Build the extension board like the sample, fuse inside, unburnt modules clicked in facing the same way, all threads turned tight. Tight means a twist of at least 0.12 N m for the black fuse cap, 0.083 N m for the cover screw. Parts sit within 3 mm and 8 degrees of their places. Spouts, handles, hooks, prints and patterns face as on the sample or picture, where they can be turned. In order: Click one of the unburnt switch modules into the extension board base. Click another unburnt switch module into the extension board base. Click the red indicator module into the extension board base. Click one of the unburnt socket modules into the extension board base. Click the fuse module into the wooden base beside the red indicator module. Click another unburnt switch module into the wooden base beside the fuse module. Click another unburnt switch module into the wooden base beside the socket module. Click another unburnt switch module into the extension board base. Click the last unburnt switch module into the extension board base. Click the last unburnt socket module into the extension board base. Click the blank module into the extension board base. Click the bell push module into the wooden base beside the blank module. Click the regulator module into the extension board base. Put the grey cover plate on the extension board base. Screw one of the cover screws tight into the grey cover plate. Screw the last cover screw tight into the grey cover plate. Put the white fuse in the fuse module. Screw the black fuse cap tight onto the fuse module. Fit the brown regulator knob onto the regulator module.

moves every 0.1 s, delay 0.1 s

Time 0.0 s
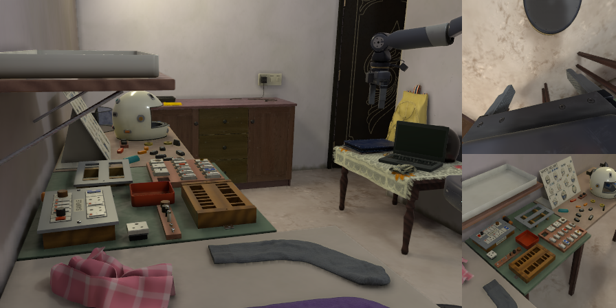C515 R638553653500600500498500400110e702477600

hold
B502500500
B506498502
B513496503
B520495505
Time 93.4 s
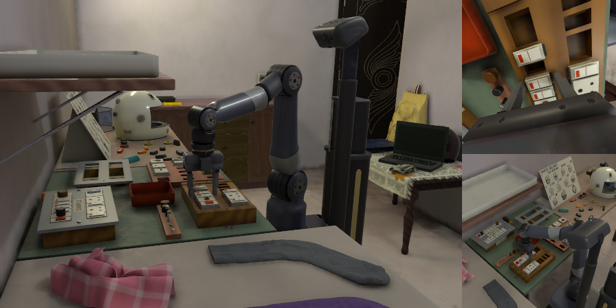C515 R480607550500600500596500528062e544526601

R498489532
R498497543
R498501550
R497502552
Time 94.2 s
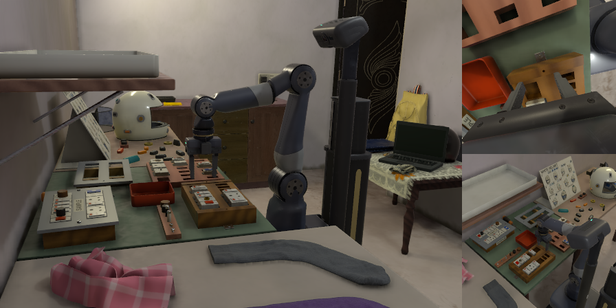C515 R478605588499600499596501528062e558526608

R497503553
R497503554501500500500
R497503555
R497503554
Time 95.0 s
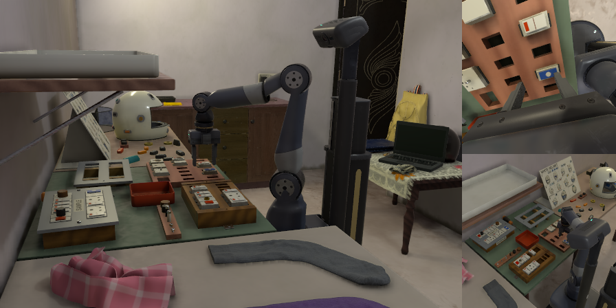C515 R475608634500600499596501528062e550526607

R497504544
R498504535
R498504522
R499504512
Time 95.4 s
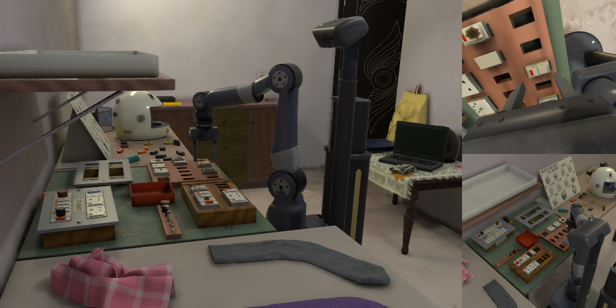C515 R474609651500600499596500528062e544526611

R499503505
hold
hold
hold
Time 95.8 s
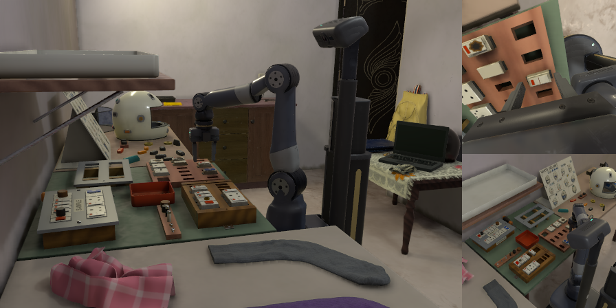C515 R474610653500600500596500528062e543526612

hold
R500505499
R500510499
R500511500
R500508500
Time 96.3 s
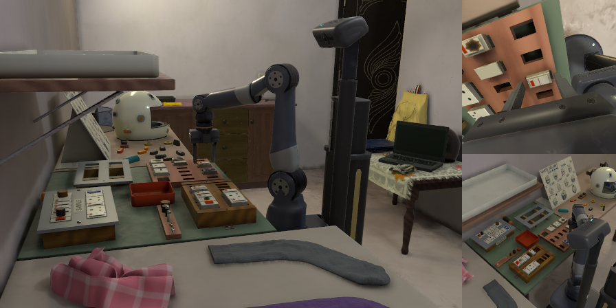C515 R474613653500600500596500528062e542526612

R501505500
hold
hold
R500499500500500500476
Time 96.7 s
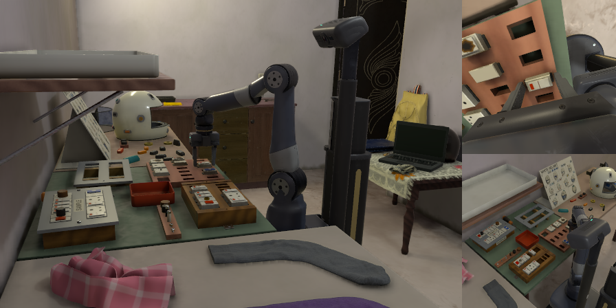C515 R474615653500600500596500528062e542526612

hold
hold
hold
R500500500
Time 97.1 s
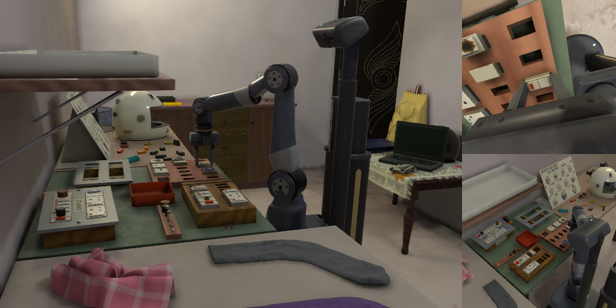C515 R474615653500600500596500528047e542526612

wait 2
R500495500
R500488500
R500481500
R500477498
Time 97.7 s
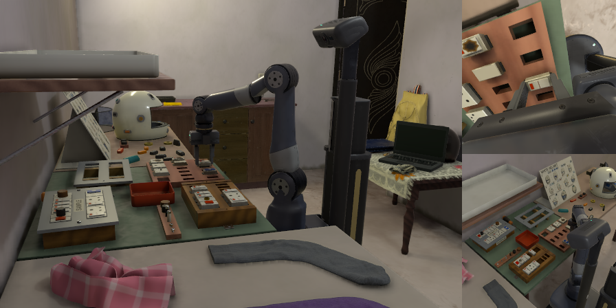C515 R474611653500600500596500528047e543526612

R500478489
R501482478
R502487464
R502492452
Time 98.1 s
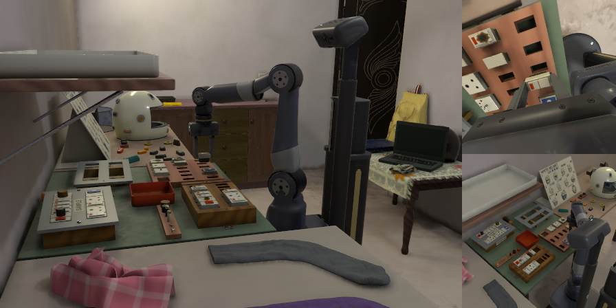C515 R474603646500600500596500528047e549526608

R502495446
R502497446
R501497446
R501497446
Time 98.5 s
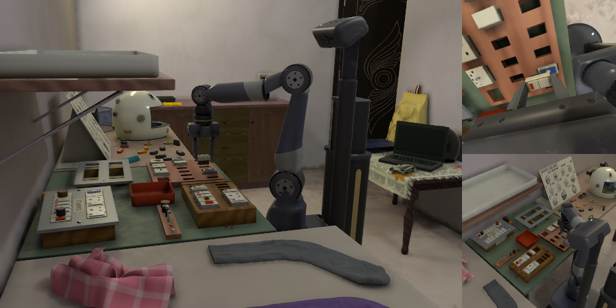C515 R475601623500600500596500528047e557526606

R501497444
R502497444
R502497445
R501497445
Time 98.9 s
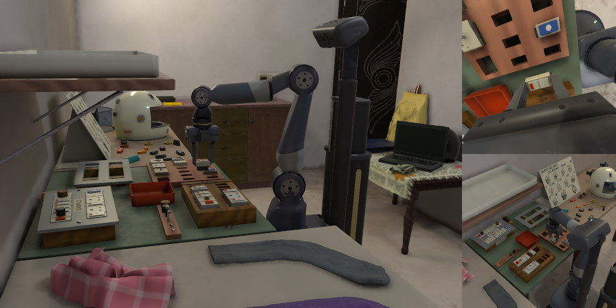C515 R476599599500600500596500528047e558526608

R501497445
R501497445
R501497445
R501497446
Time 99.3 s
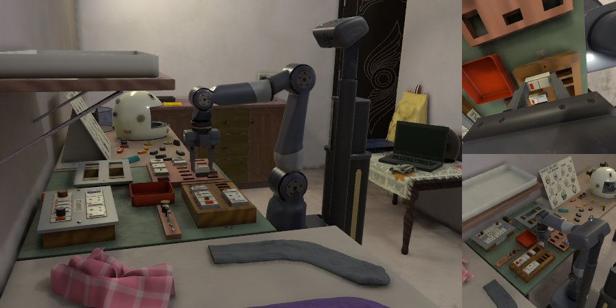C515 R477598575500600500596500528047e552526608

R501499454
R501501464
R500504477
R500505489
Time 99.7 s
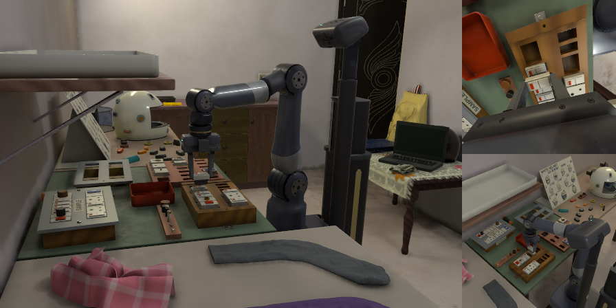C515 R478598557500600500596500528047e546526604

R500504496
hold
hold
hold
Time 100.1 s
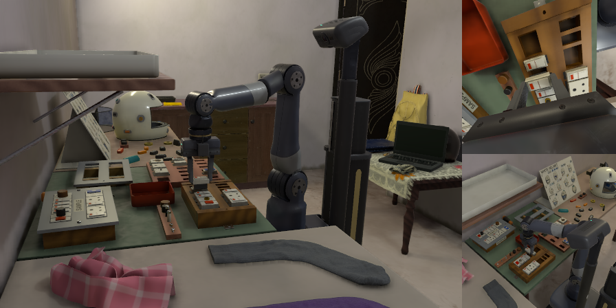C515 R478599555500600499596500528047e545526603

hold
R500503502
R501507502
R501510502
R500511501
R500509501
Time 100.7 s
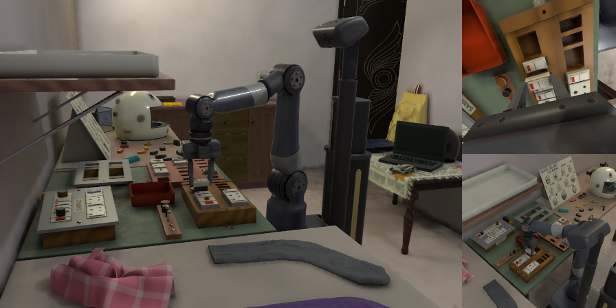C515 R478603556500600499596500528047e545526603

R500507501
R500505500
R500505500
hold
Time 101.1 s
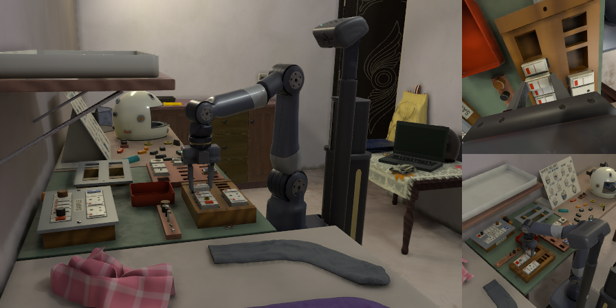C515 R478606556500600499596500528047e545526602

R500502501
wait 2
R500506501
R500511501
R500515501
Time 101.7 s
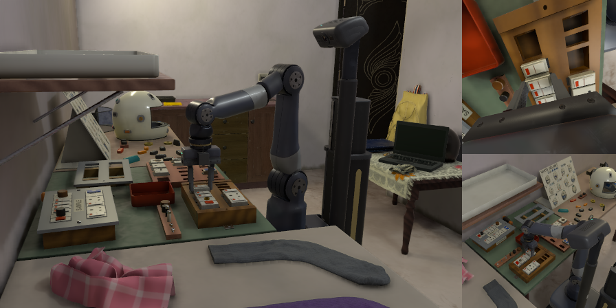C515 R478607556500600499596500528047e544526602

R500518501
R500520501
R500522501
R500520501
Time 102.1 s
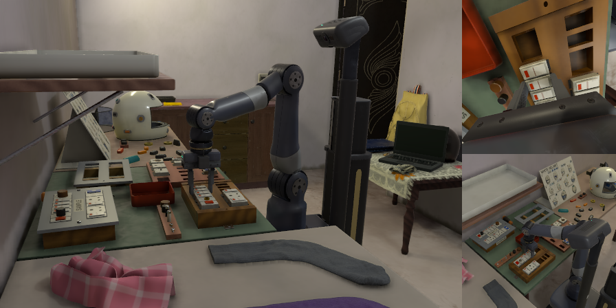C515 R478609555499600499596501528047e544526602

R500519501
R500515501
R500512501
R500508501
R500505501501500499515
R500504501
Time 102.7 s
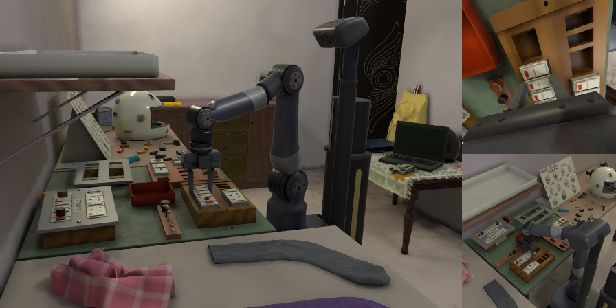C515 R478609555499600499596501528047e544526602

hold
hold
hold
hold
hold
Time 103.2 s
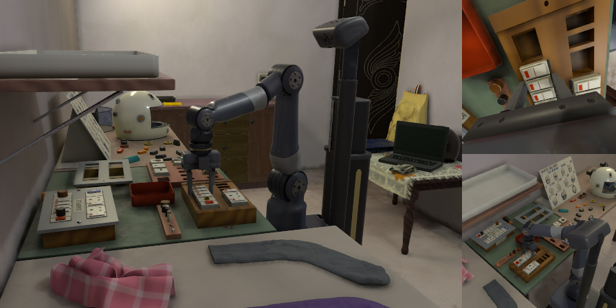C515 R477610555500600499596501528062e544526602

R502502501
hold
hold
hold
R500494501
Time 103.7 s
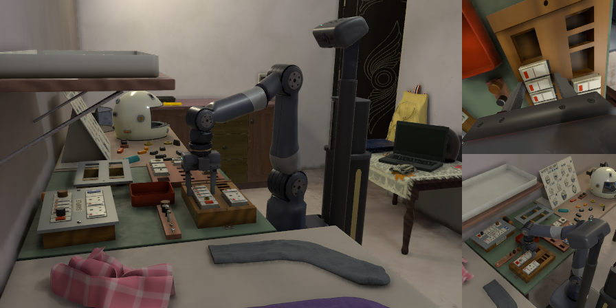C515 R478610556500600500596500528062e544526602

R499488502
R495485510
R490486520
R483492533
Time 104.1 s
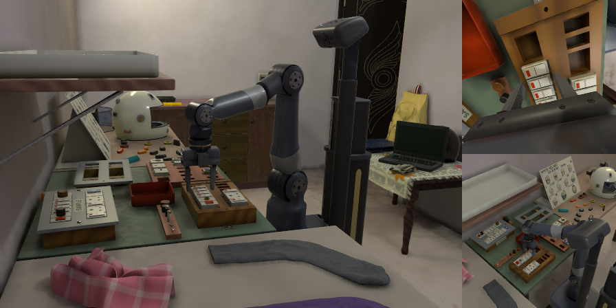C515 R476605558500600499596500528062e545526603

R478498543
R475502548
R474503549
R474503550
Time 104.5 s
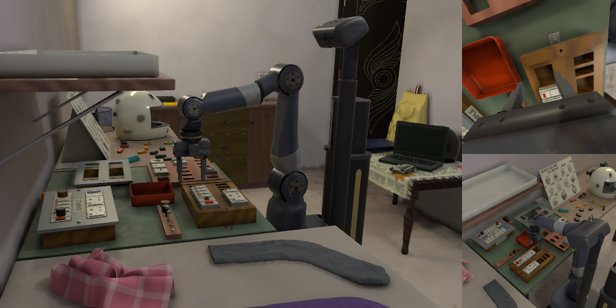C515 R466605577500600499596500528062e543526604

R474503550
R473503551
R473503550
R474504550
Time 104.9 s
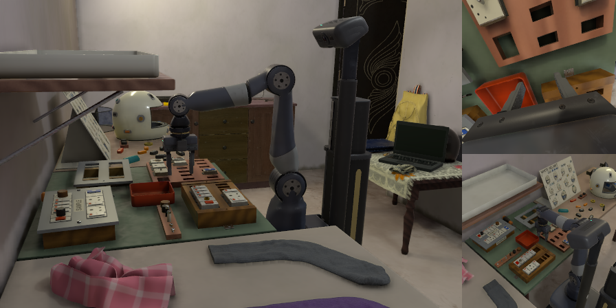C515 R455606598500600499596500528062e535527606

R474504551
R474503550
R473503550
R473504550
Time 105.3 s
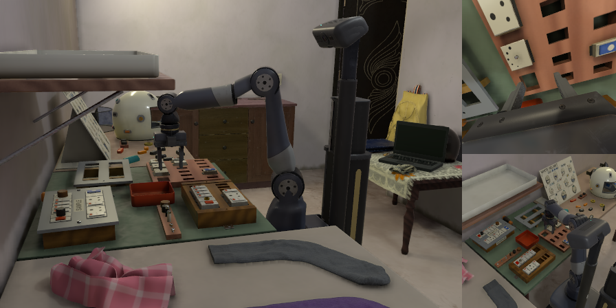C515 R443607620500600499596500528062e523530611

R475504548
R478504541
R482505534
R489506521
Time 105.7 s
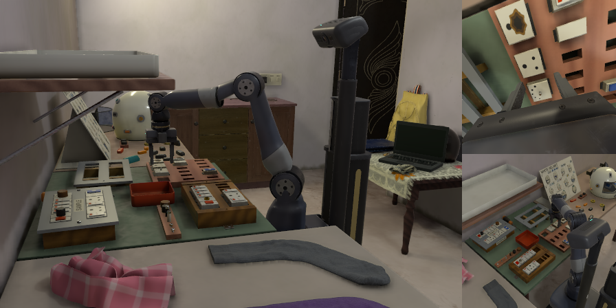C515 R433609639500600499596500528062e512535618

R495506510
R499503504
hold
hold
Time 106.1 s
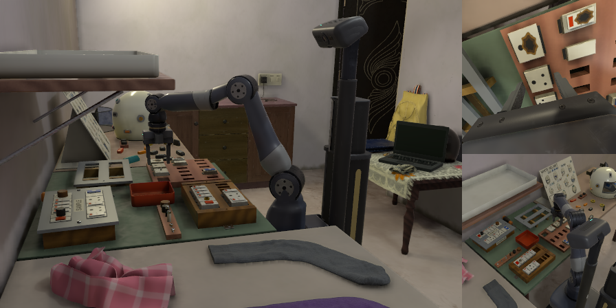C515 R431611644500600500596500528062e510536619

hold
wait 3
R501499499
hold
hold
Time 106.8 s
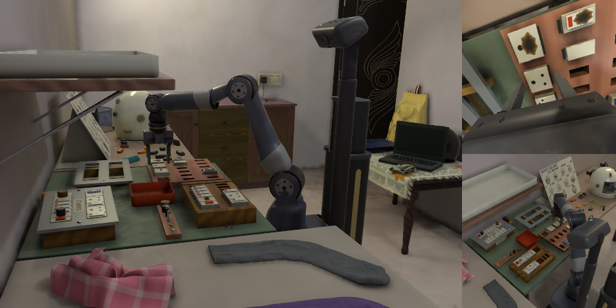C515 R431611643500600500596500528062e510536619

hold
R500504499
R500508498
R500509498
R501507500
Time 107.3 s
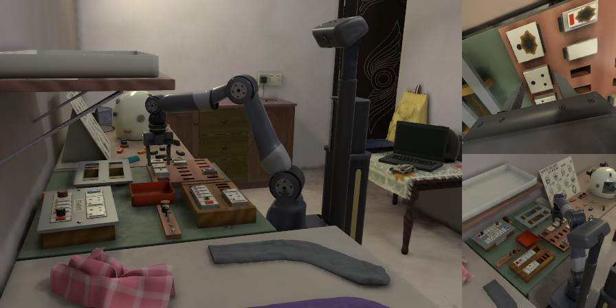C515 R431613643500600500596500528062e509536619

hold
hold
hold
R500499500500500500476
hold
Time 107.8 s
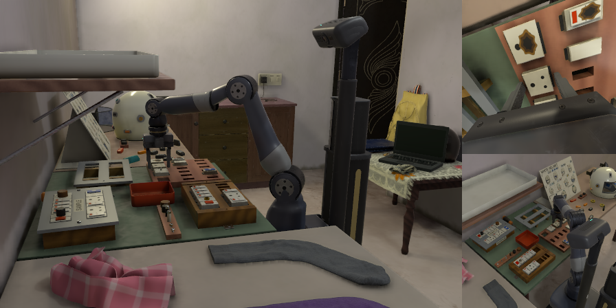C515 R431615643500600500596500528062e509537619

hold
hold
hold
hold
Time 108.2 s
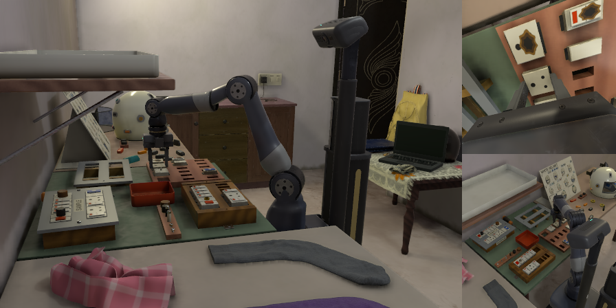C515 R431614643500600500596500528048e509537619

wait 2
R501495500
R501489500
R500482500
R501477499
R506477494
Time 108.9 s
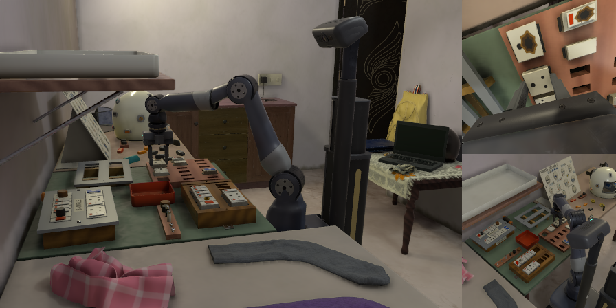C515 R431609643500600500596500528048e511536619

R512481487
R520487476
R528492467
R533495462
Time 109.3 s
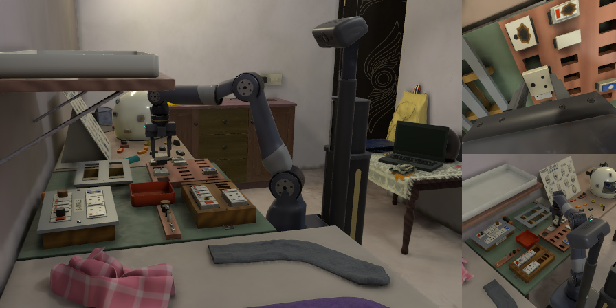C515 R437602635500600500596500528048e520531614

R535496460
R535496460499500499500
R534497460
R534497461
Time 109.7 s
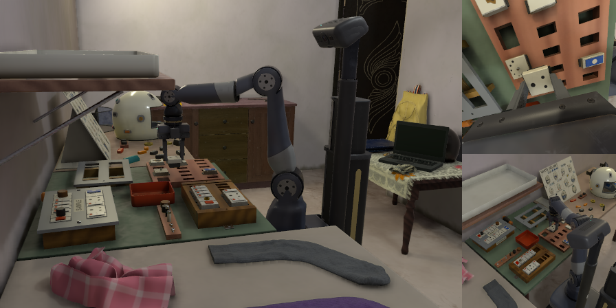C515 R452601618500600500596500528048e536527608

R534497460
R534497460
R534497461
R535497460
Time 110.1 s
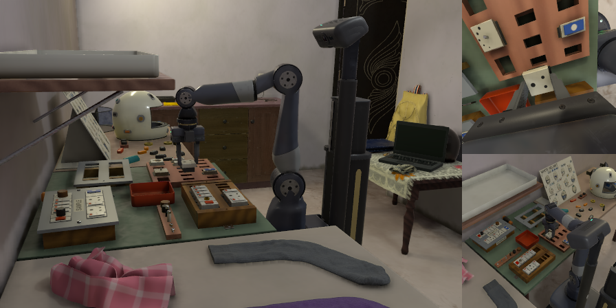C515 R469600598500600500596500528048e551526607

R533497461
R533497460
R533497460
R533497460
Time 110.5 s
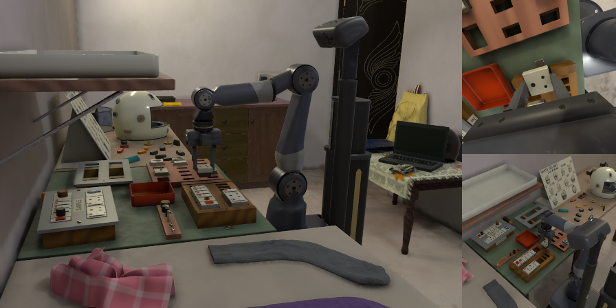C515 R481599584500600500596500528048e561526611

R532497461
R528499467500500500500
R522500474
R514503483
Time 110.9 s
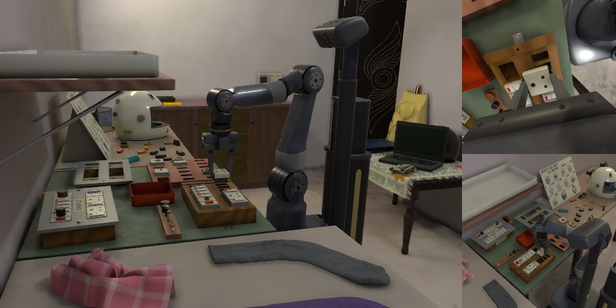C515 R495599568500600500596500528048e563527616

R507504491
R502503497
hold
hold
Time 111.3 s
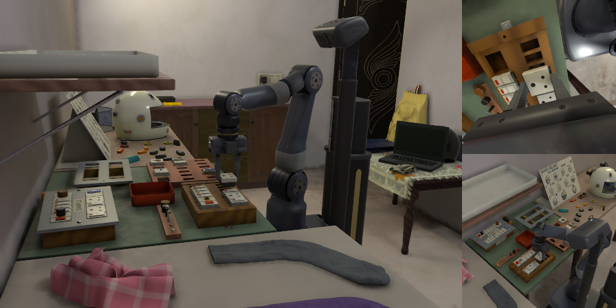C515 R498600565500600500596500528048e563527616

hold
R500499500
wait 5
R499500501
hold
hold
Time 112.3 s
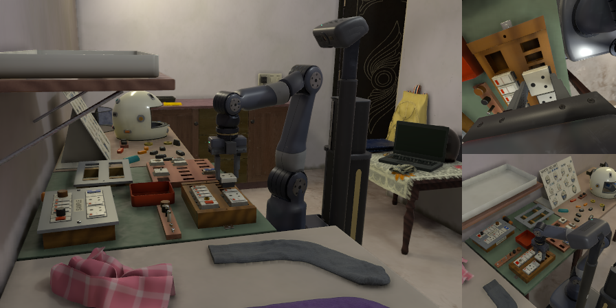C515 R497600565500600500596500528048e563527616

hold
R500503501
R500507501
R500509501
R500509501
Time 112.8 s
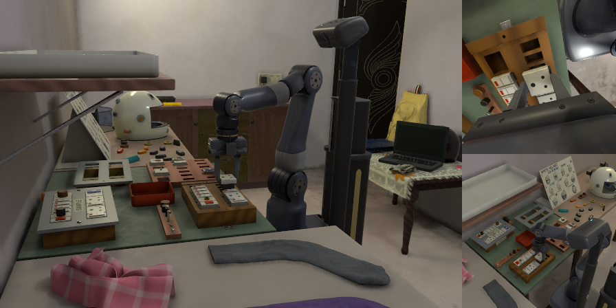C515 R497602565500600500596500528048e562527616

R500508500
R500506500
R500505500
R500505501
